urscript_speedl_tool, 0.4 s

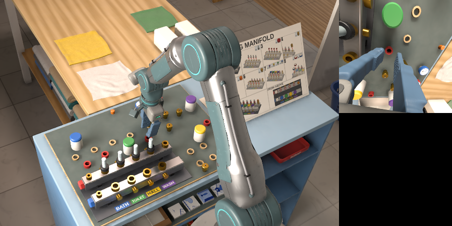R -25 1098 1038, -8 99 13, -49 -15 86, 28. Base. Camera 1172, 4 70 71, 100 -5 0

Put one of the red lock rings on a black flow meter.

speedl(in_tool([0.000, -0.010, 0.058, 0.01, 0.00, -0.02]), a=5)
rq_move(175)
set_base([0.000, 0.000, 0.000])
